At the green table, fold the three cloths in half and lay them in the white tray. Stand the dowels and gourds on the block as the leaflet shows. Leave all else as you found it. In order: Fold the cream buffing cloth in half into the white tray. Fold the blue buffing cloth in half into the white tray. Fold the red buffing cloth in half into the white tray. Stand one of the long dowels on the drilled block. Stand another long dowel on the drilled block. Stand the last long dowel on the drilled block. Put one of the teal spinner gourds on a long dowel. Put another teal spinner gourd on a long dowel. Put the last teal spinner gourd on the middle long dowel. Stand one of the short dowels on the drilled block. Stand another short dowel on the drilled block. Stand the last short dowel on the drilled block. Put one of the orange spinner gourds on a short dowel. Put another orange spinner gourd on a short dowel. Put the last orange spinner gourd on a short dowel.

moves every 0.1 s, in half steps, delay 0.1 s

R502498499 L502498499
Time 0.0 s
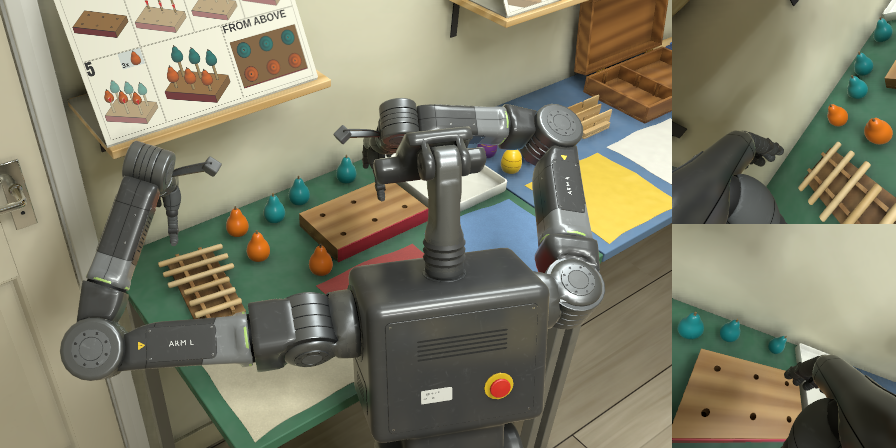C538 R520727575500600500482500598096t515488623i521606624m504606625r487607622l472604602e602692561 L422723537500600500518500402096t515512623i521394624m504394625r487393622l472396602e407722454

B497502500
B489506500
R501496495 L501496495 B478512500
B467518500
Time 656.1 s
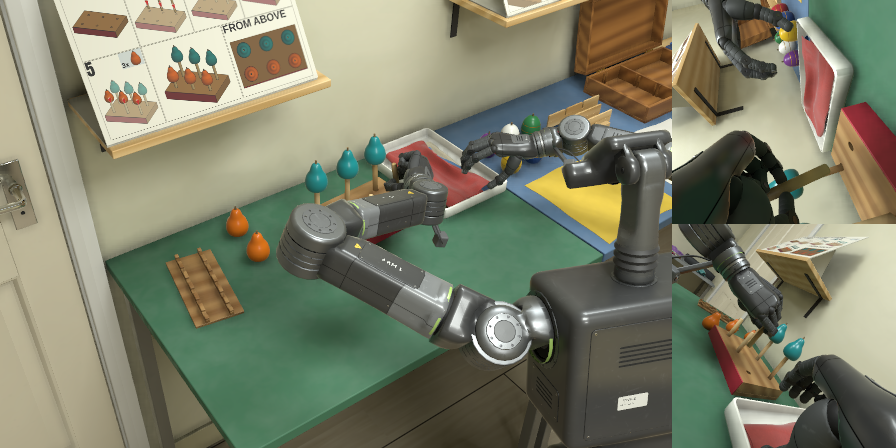C538 R580745604442582503418442500062t515508624i521585625m504585625r487586621l473588609e691717561 L531736590435540565433511427002t518467607i519444608m507456564r490457557l478459552e489696487

L515516538503510517500
L512520528502508515500
L507522517502506511500
L506520506501504506500
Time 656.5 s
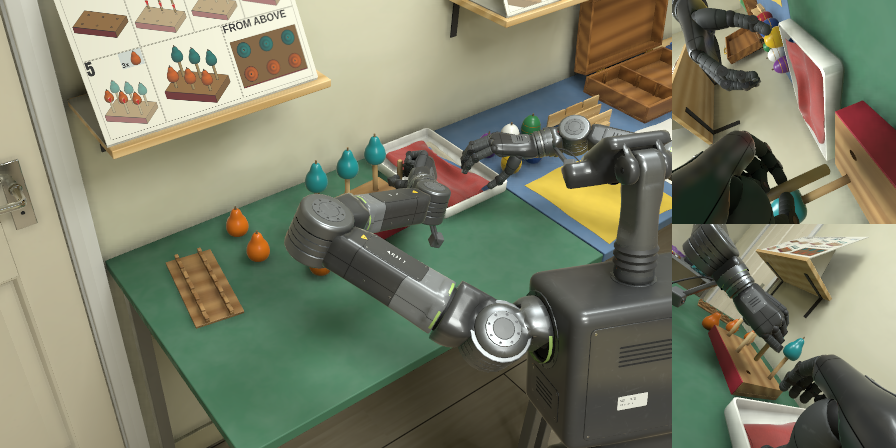C538 R580745605442582503418442500062t515508624i521585625m504585625r487586621l473588609e692717562 L533739597435532569428504431002t518467607i519444608m507456564r490457557l478459552e493697495

L503510501
hold
hold
L501500497
L500504500t500496498
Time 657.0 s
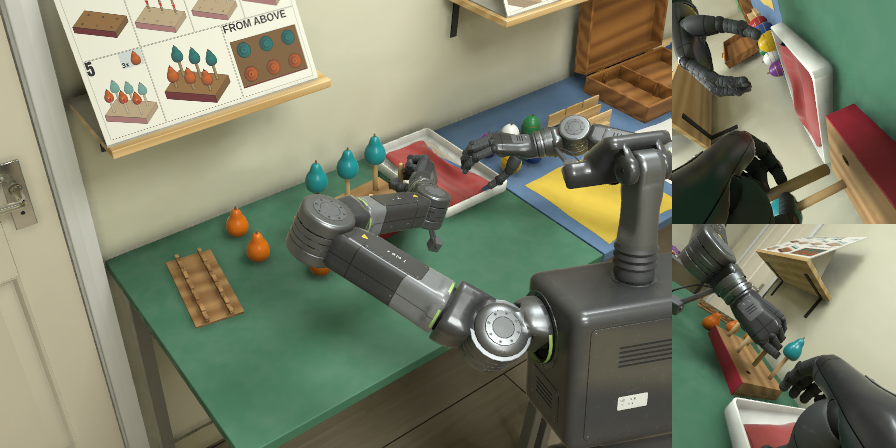C538 R580745604442582504418442500062t515508624i521585625m504585625r487586621l473588609e692717562 L534741598436530570427503432002t518467607i519444608m507456564r490457557l478459552e493698497

L500508500
L502510499501500502500
L502512499
L502514499
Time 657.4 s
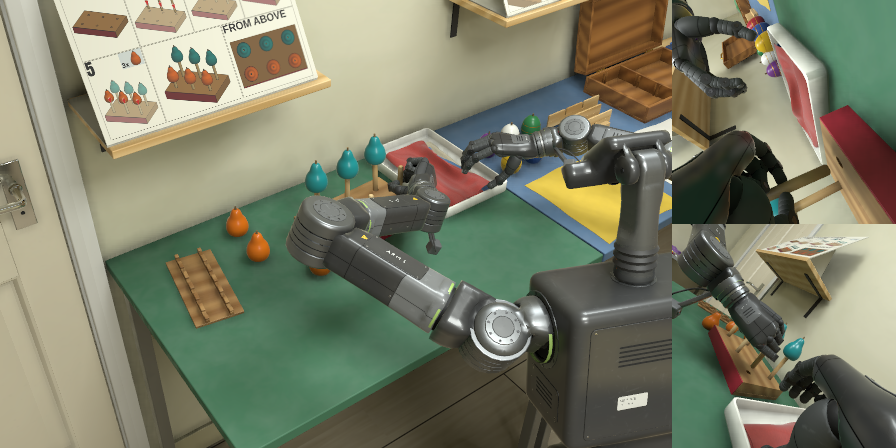C538 R580746605442582503418442500062t515508624i521585625m504585625r487586621l473588609e692717562 L533744598436530570427502432002t517467607i519444608m507456564r490457557l478459552e493699497

L503510501498500501500
L502504499
L502500499
hold
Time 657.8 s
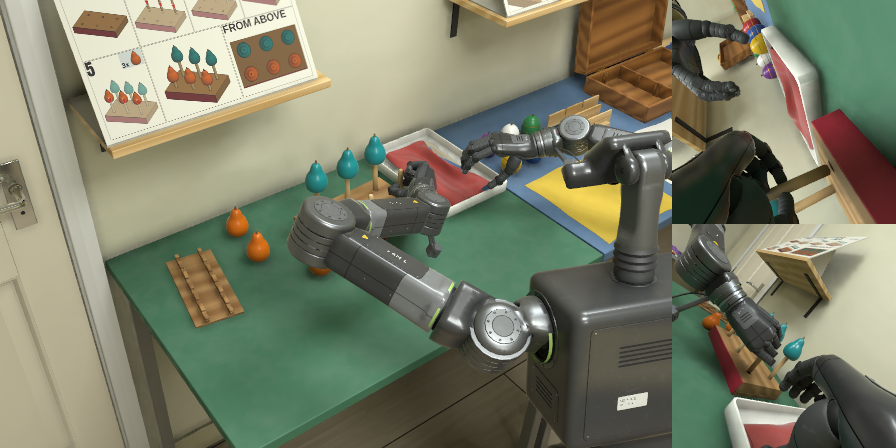C538 R580745604442582503418442500062t515508624i521585625m504585625r487586621l473588609e692717562 L533746598435530570427502432002t517467607i519444608m507456564r490457557l478459552e493700499

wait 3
L502498499502500499500
hold
L501500497
Li501503499
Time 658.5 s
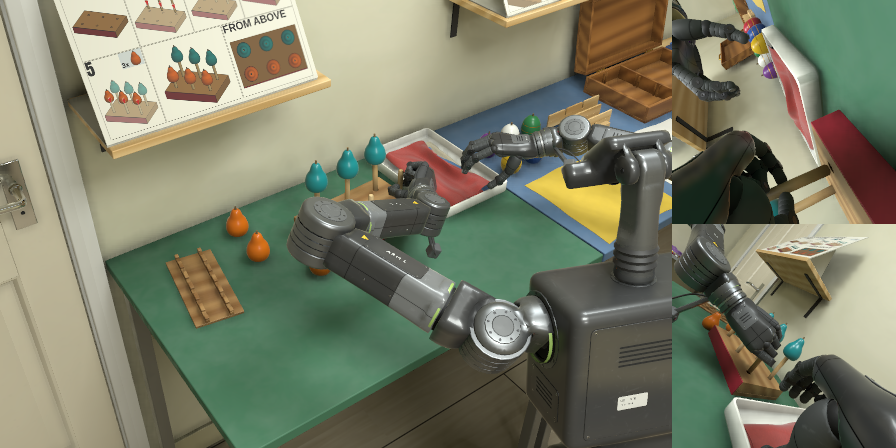C538 R580745604442582503418442500062t515508624i521585625m504585625r487586621l473588609e692717562 L534746598436530570427502432002t517467607i519444608m507456564r490457557l478459552e493701499

hold
hold
L502498499
hold
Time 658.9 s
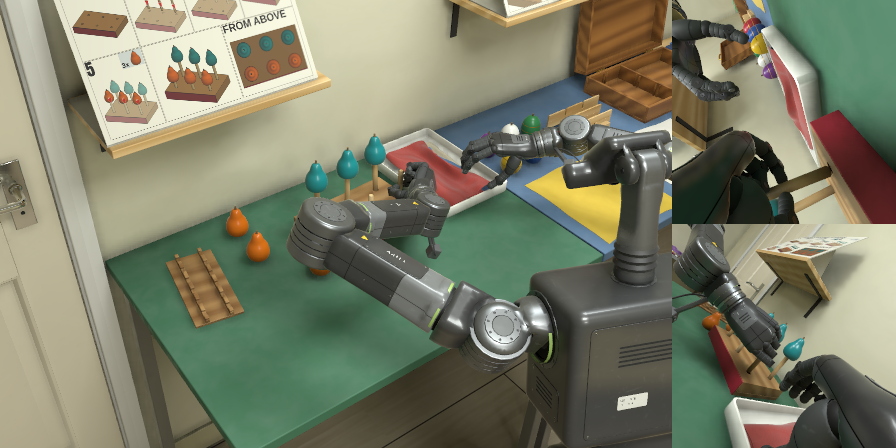C538 R580745604442582503418442500062t515508624i521585625m504585625r487586621l473588609e692717562 L533746598436530570427502432002t517467607i519444608m507456564r490457557l478459552e493701499

L504500500
hold
L502500499t501496498i500504498
L501500497
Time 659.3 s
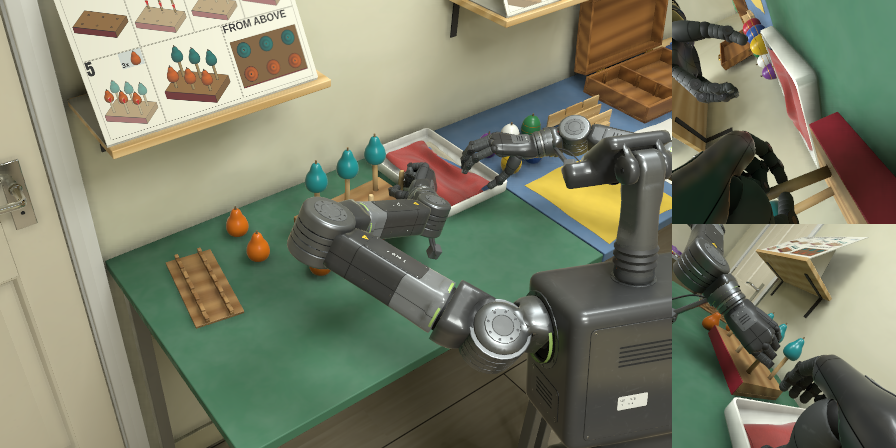C538 R580746605442582503418442500062t515508624i521585625m504585625r487586621l473588609e692717562 L534747598436530570427502432002t517467607i519444608m507456564r490457557l478459552e493701499

L501500497
L501500497
L502500499
L502502499
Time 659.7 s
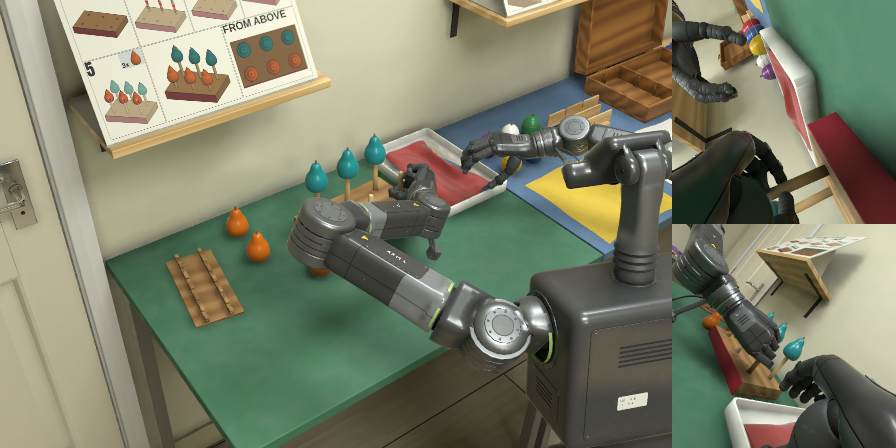C538 R580745604442582503418442500062t515508624i521585625m504585625r487586621l473588609e692717562 L534747598436530570427502432002t518466607i519444608m507456564r490457557l478459552e493701499

hold
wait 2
L501498497
L501502497
L499506498
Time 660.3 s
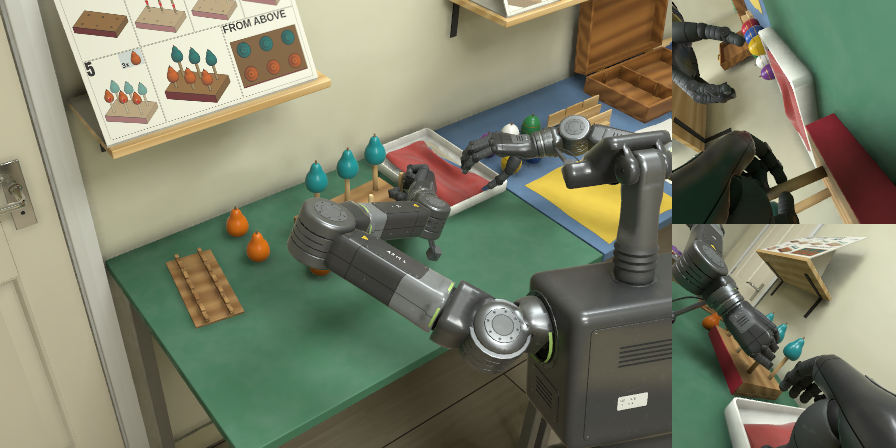C538 R580745604442582503418442500062t515508624i521585625m504585625r487586621l473588609e692717562 L534748598436530570427502432002t518466607i519444608m507456564r490457557l478459552e493702499

L499506498
L501506497
L501508497
L502508499
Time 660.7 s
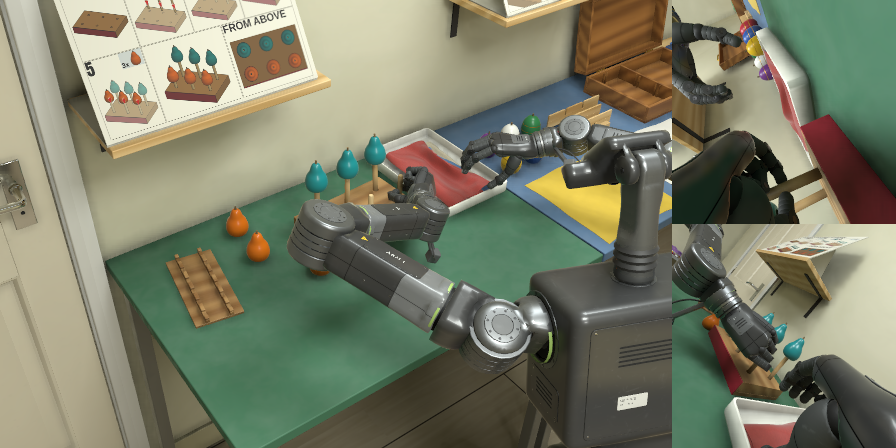C538 R580746605442582503418442500062t515508624i521585625m504585625r487586621l473588609e692717562 L534750598436530570427502432002t518466607i519444608m507456564r490457557l478459552e493703499

L502508499
L502506499
L501504497
L501502497
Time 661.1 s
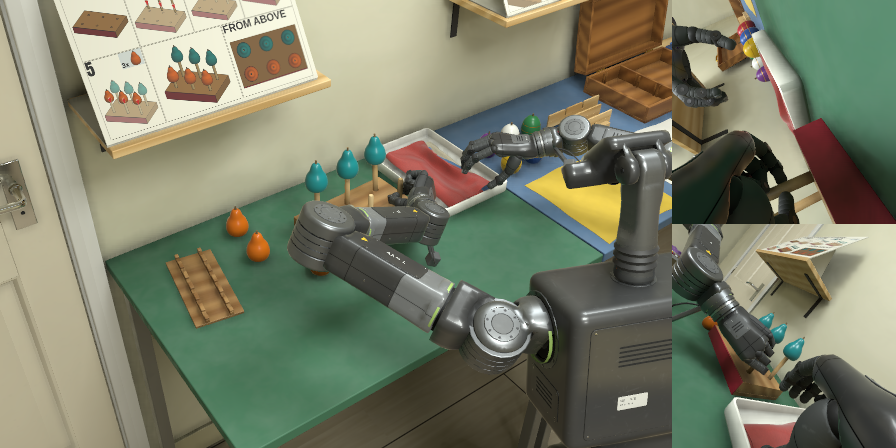C538 R580746604442582503418442500062t515508624i521585625m504585625r487586621l473588609e692717562 L534752598436530570427502432002t518466607i519444608m507456564r490457557l478459552e493704500

L501502497
hold
hold
hold
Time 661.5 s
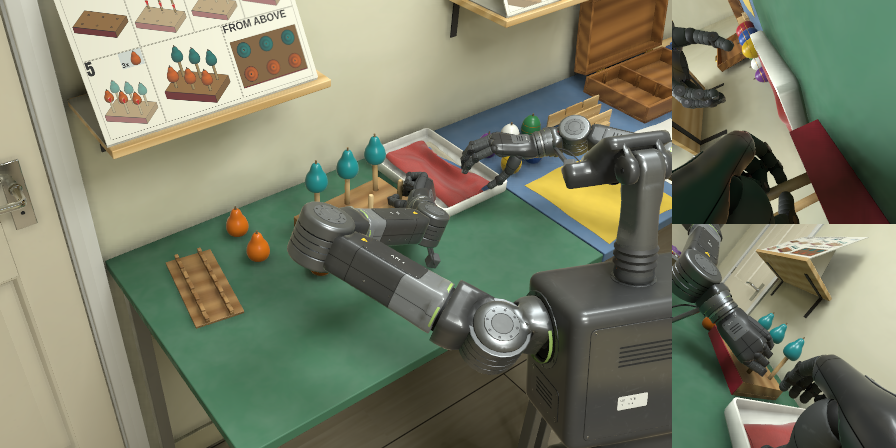C538 R580745604442582503418442500062t515508624i521585625m504585625r487586621l473588609e692717562 L534753598436530570427502432002t518466607i519444608m507456564r490457557l478459552e493704500

Lt500498499i500502499
Lt501500500i500501500
Lt500501500i500499500
Lt500502500i500498500
Lt500503499i500498499
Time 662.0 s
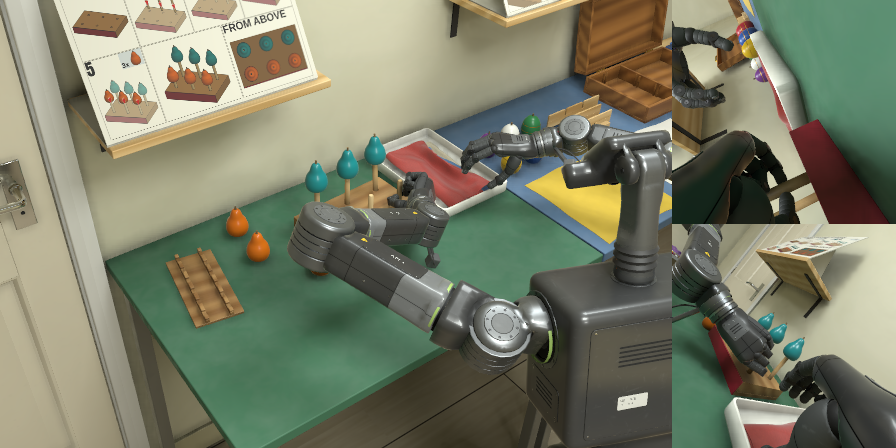C538 R580745604442582503418442500062t515508624i521585625m504585625r487586621l473588609e692717562 L534753598436530570427502432003t518467607i518443609m507456564r490457557l478459552e493704500

Lt500503500i500497500
L502498499t499507501i499491500m500501504r500500502l500501502
Lt500504500i499492500m500500506r500500504l500501504
Lt500502499m500500506l500501503
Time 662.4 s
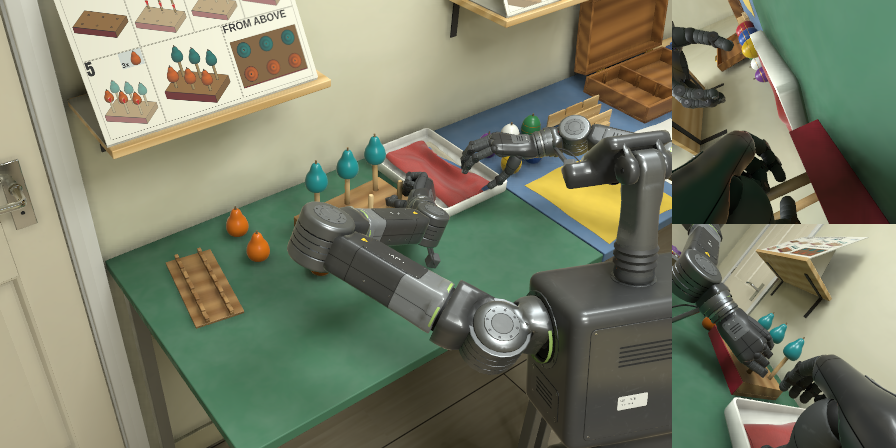C538 R580745604442582503418442500062t515508624i521585625m504585625r487586621l473588609e692717562 L534753598436530570427502432011t517473607i518437608m507456566r490458558l478460553e493704500

Lt500499499m499500506r500502506
Lr500503504l500500502
Lr500502503
Lm500500501r500500502
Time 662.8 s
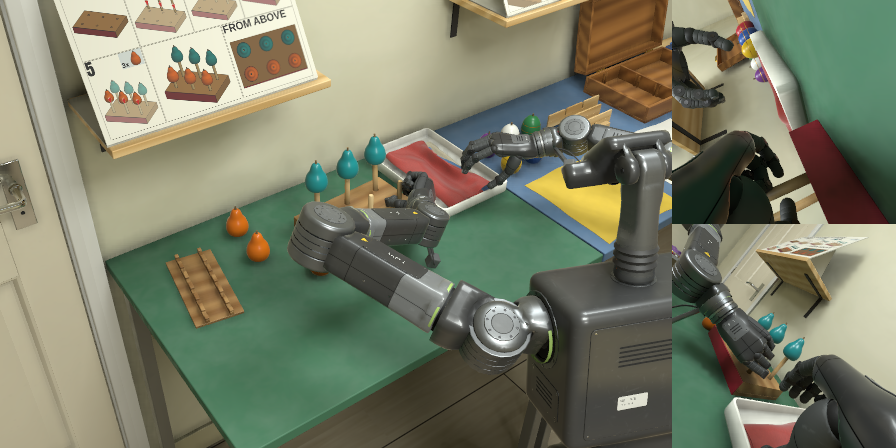C538 R580745604442582503418442500062t515508624i521585625m504585625r487586621l473588609e692717562 L534753598436530570427502432013t517473606i517433608m506456573r490460564l478460556e493704500

Ll501500502
hold
L502494496r500500501
L508486491l500501501
L515474482
L520454479
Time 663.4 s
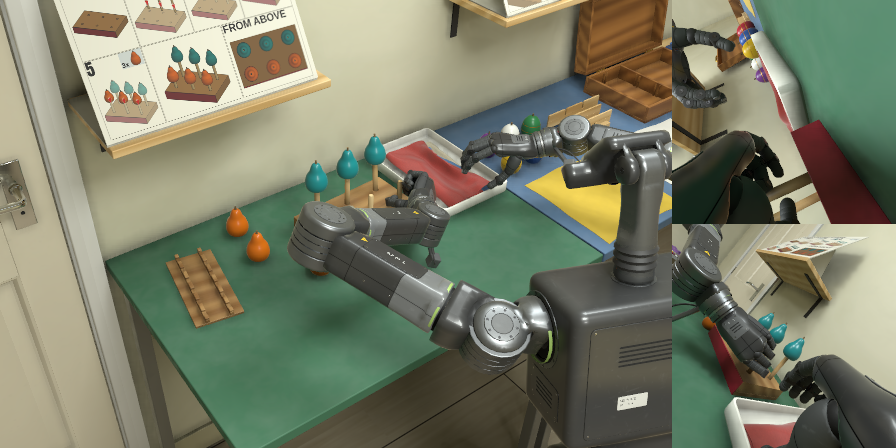C538 R580746605442582503418442500062t515508624i521585625m504585625r487586621l473588609e692717562 L534752598436530570427502432013t517473606i517433608m506456574r490460566l479460559e493704500

L520438479
L518438478498500497500
L512446477494500494500
L497458471485502490500e490476462
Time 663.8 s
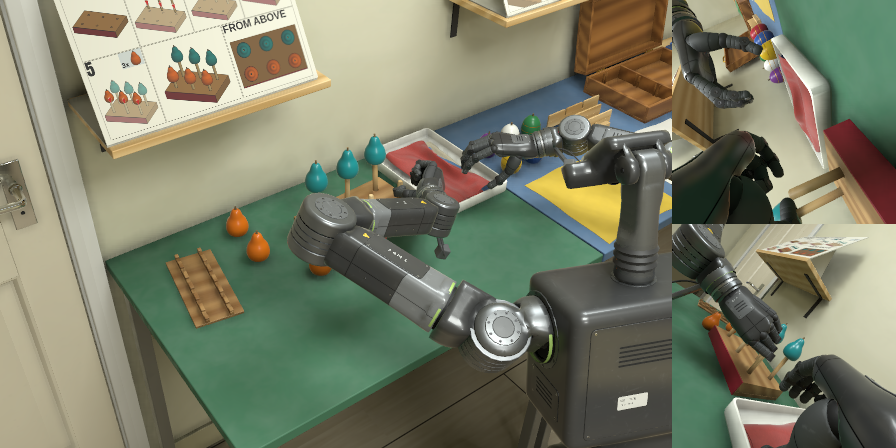C538 R580745604442582503418442500062t515508624i521585625m504585625r487586621l473588609e692717562 L538742594436531570427503432013t517473606i517433608m506456574r490460566l478461559e494697497

L485470465480502486500
L471478457478504482500
L462482450477504481500
L457484449477504481500
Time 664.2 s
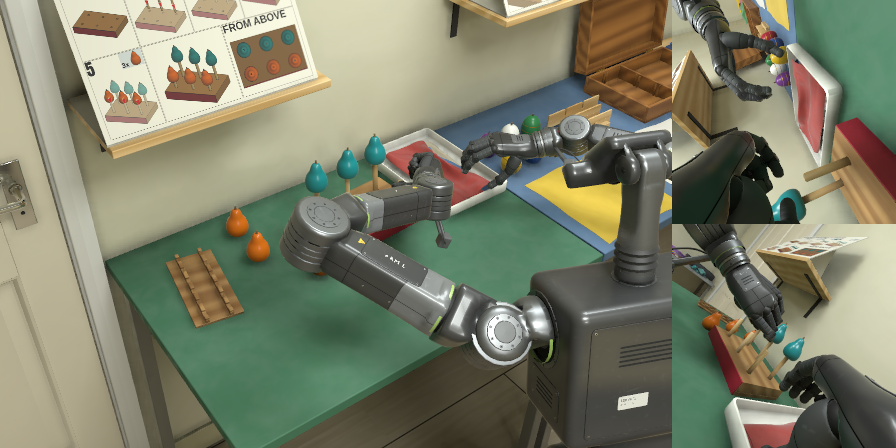C538 R580745604442582503418442500062t515508624i521585625m504585625r487586621l473588609e691717561 L535736587440545567426501433013t517473606i517433608m506456574r490460566l478461559e490693487

L455488450477504483500
L458492455479508487500
L460494458480512489500
L460498458483518491500
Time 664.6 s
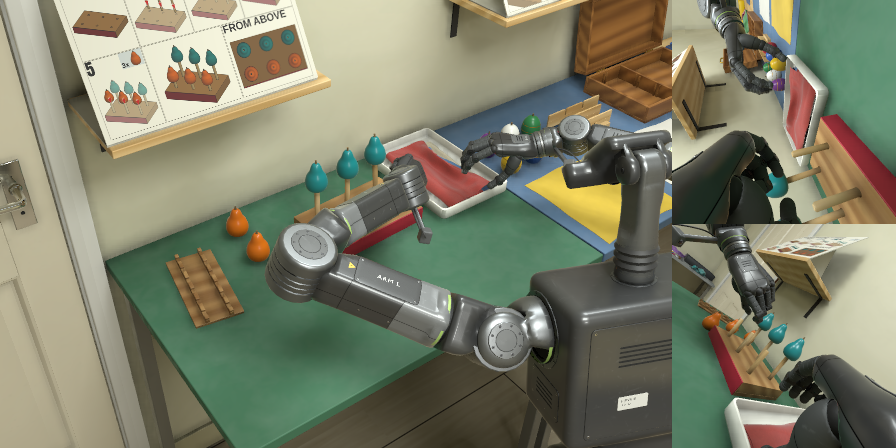C538 R580745604442582503418442500062t515508624i521585625m504585625r487586621l473588609e691717561 L526734576449561561423500436013t517473606i517433608m506456574r490460566l478461559e486694470

L460500458484522493500
L460502458485524495500
L460502458485524495500
L462502462485526495500
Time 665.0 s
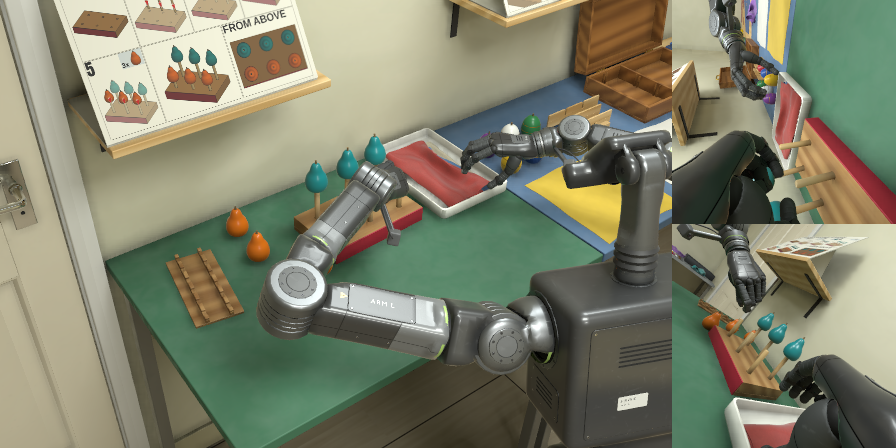C538 R580745604442582503418442500062t515508624i521585625m504585625r487586621l473588609e691717562 L518735568462570560415498448013t517473606i517433608m506456574r490460566l478461559e482702458

L462502466485526495500
L464502470486526496500
L466504473486526496500
L470504476490526499500
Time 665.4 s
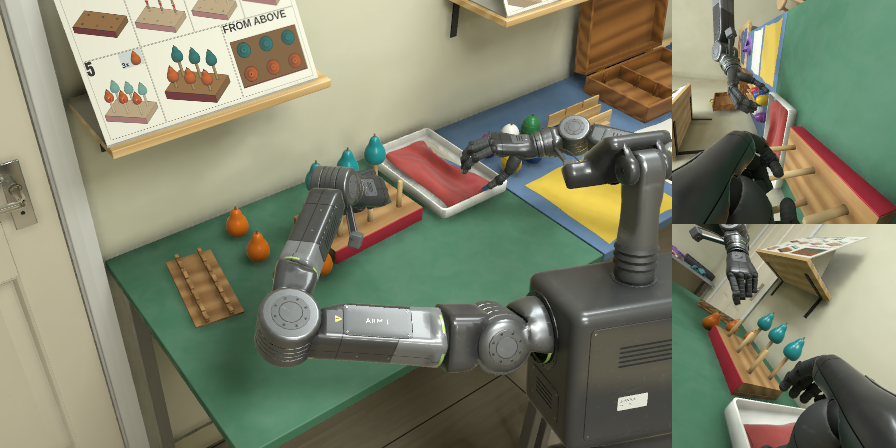C538 R580745604442582503418442500062t515508624i521585625m504585625r487586621l473588609e691717562 L510736561476577559407498465013t517473606i517433608m506456574r490460566l478461559e481710453

L471504478496526500500
L473502477498528501500
L474502478498528501500
L473504481498530501500
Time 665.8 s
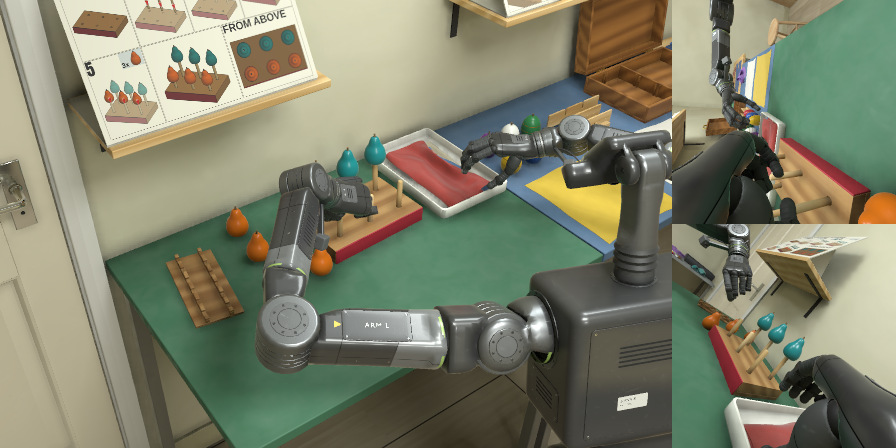C538 R580746604442582503418442500062t515508624i521585625m504585625r487586621l473588609e691717561 L504738556488580559401497483013t517473606i517433608m506456574r490460566l478461559e481713452

L473504481498530501500
L476504482498528501500
L477504483500528500500
L478504485500528500500
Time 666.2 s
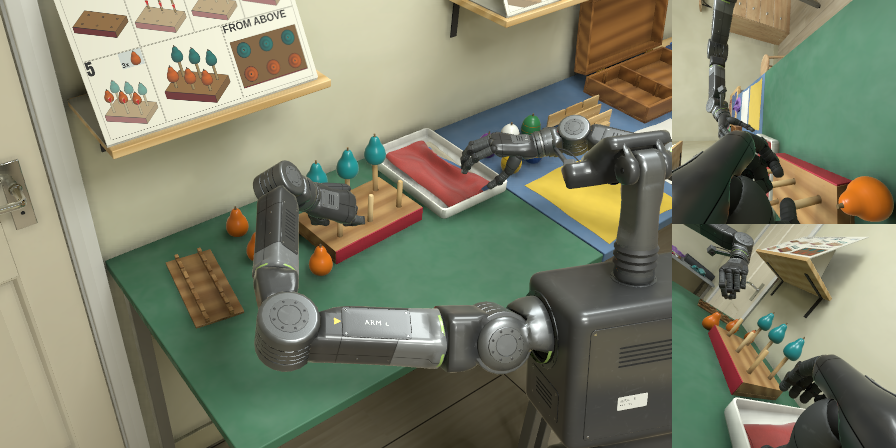C538 R580746604442582503418442500062t515508624i521585625m504585625r487586621l473588609e691717561 L499739553500580560400497504013t517473606i517433608m506456574r490460566l478461559e481712453

L479504484498528501500
L482504485498528501500
L483504487498528501500
L485504490499528503500
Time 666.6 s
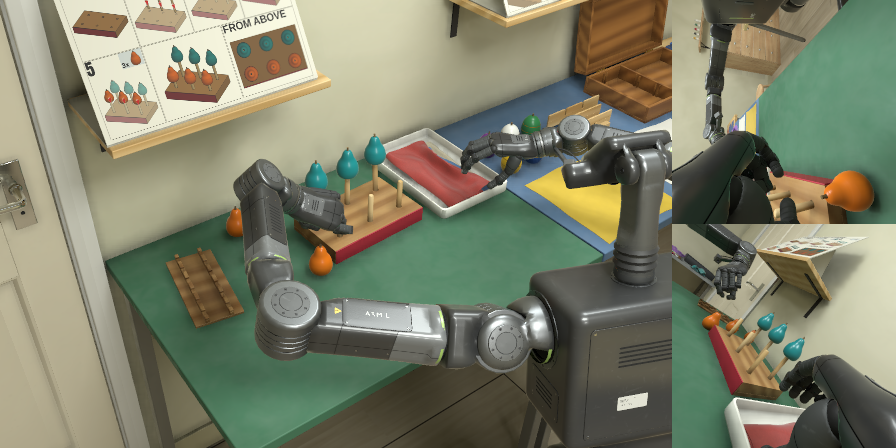C538 R580745604442582503418442500062t515508624i521585625m504585625r487586621l473588609e691717561 L495740550513580558403497525013t517473606i517433608m506456574r490460566l478461559e481709457

L489504493499526503500
L492502493498522501500
L495500496498516501500
L499498498500508500500
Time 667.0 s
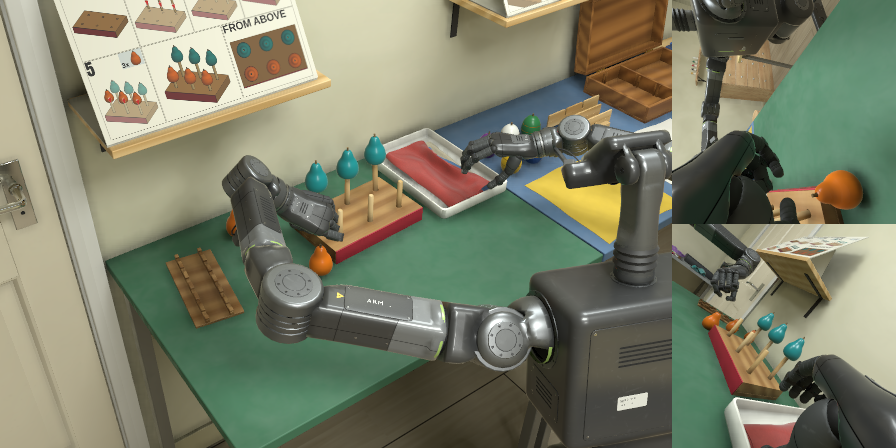C538 R580746604442582503418442500062t515508624i521585625m504585625r487586621l473588609e691717561 L492742548523581554409497542013t517473606i517433608m506456574r490460566l478461559e482705462

hold
hold
hold
Lt500502504i499496505m500500504r500500501
Lt501512514i498485515m499498520r500502512l501502505
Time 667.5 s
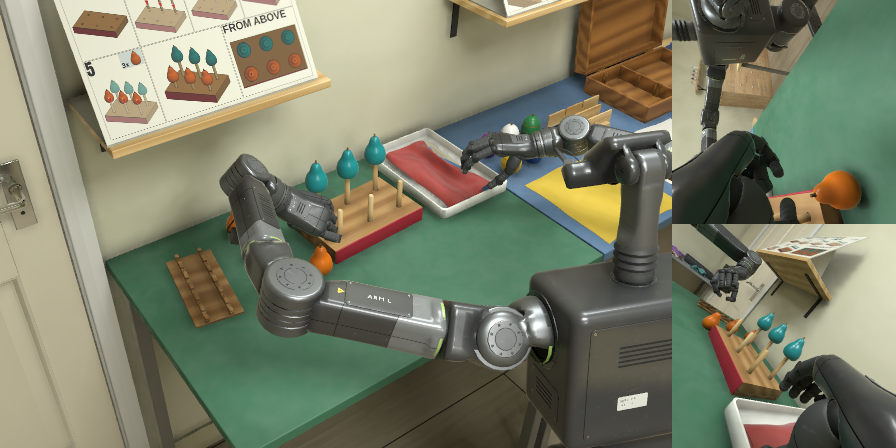C538 R580745604442582504418442500062t515508624i521585625m504585625r487586621l473588609e691717561 L492742548525581553411497545013t517473606i517433608m506456574r490460566l478461559e482704464

Lt500527518i501470517m498478543r499492537l501499526
Lt499533513i502467510m498445546r497461553l497476546
Lt499526504i502479501m499446531r498435542l492441540
Lt498514499i504491499m500462509r499448520l492437518
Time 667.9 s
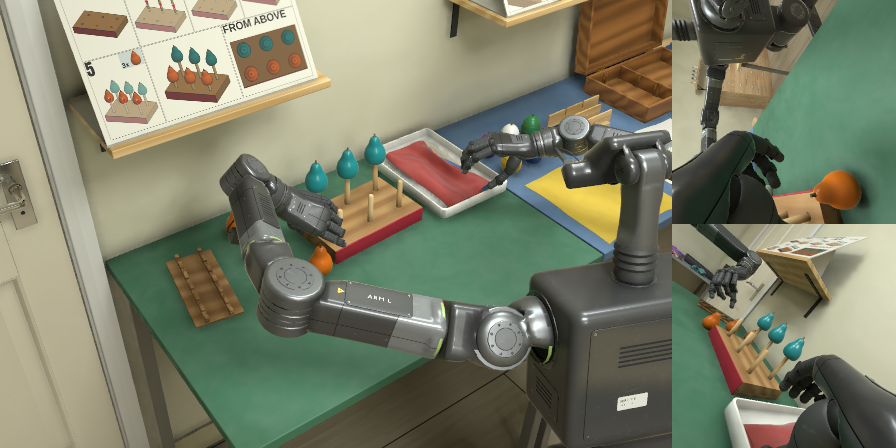C538 R580745604442582503418442500062t515508624i521585625m504585625r487586621l473588609e691717561 L492742548525581553411497545076t517502625i518400625m504423623r489441614l478453597e482704464

Lt498506498m500481499r500472502l497460499
Li503499500m500491499r500487498l500484494
Ll500494497
Lt500495501i500503501m500504500r500500499l500501501
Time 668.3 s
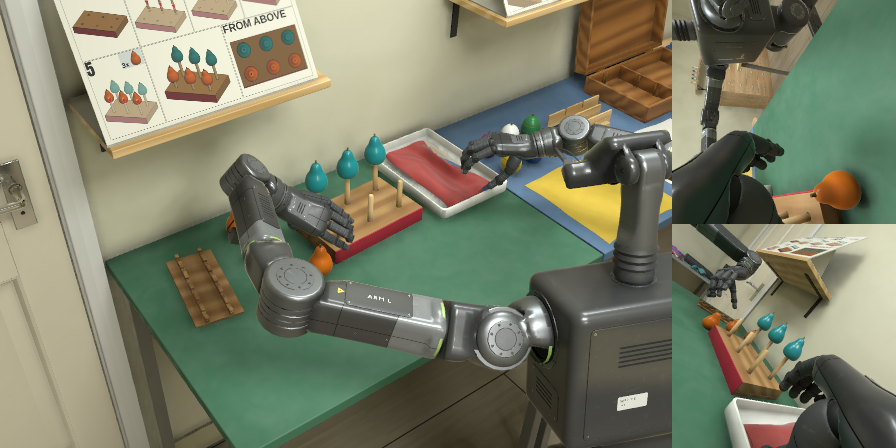C538 R580745604442582503418442500062t515508624i521585625m504585625r487586621l473588609e691717561 L492742548525581553411497545096t515511623i521395625m504395625r488396623l472398604e482704464

L501502497t500490501i500509501m500511500r500509499l500507504
L502506499t500485501i500512501m500512500r500511500l500509504
L500512500t500486500i500511499m500512500r500511500l500509504
L501514502t500495500i500510499m500505500r500510500
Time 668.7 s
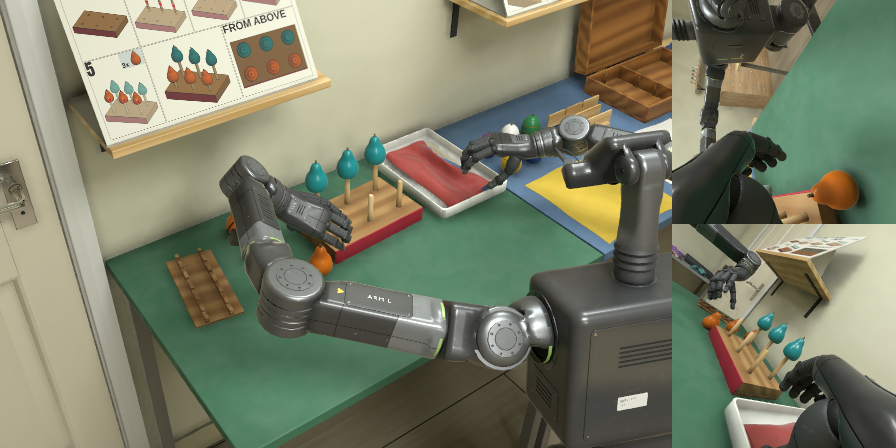C538 R580745604442582503418442500062t515508624i521585625m504585625r487586621l473588609e691717561 L491743548525581553411497545079t515499624i521406626m504405625r488404622l472407608e482705464

L499516503498502501500t500496500i500504500m500505500r500504500l500503501
L501516502t500496500m500501500r500504500
L500518500t500491500i500502500m500502500
L500518500t500499500i500501500
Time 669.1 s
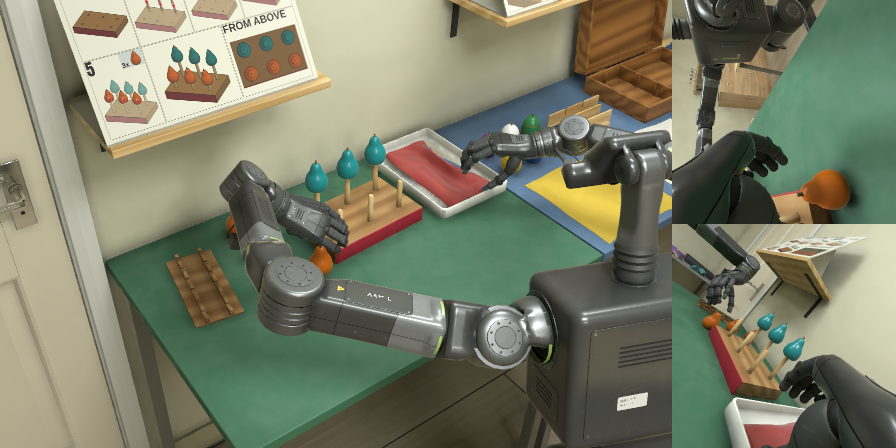C538 R580746604442582503418442500062t515508624i521585625m504585625r487586621l473588609e691717561 L491747549525581552411497546067t515493624i521411625m504411625r488411622l472411609e482705465

L500516500t500496500i500503500m500502500
L503516501t500503500i500501500m500503500
L502518499m500502500
L502518499t500503500
